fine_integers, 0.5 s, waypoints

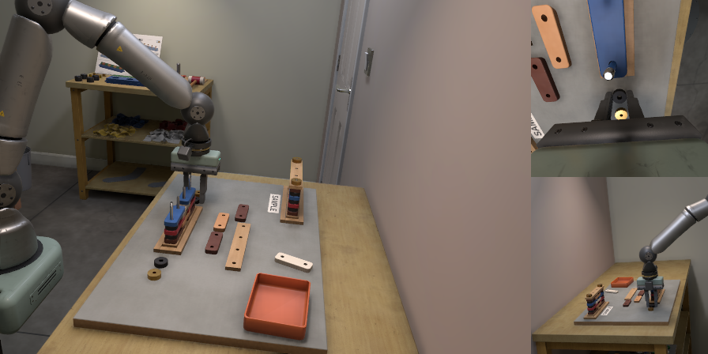R 222 -391 32, 0 0 -100, 2 100 0, 25. Base. Camera -752 -579 501, 93 2 -38, 5 -99 8
22187,-39076,3175,-357,-31403,1,2502,0,0,0

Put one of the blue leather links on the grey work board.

22202,-39077,3565,-175,-31400,41,3703,7,5,2
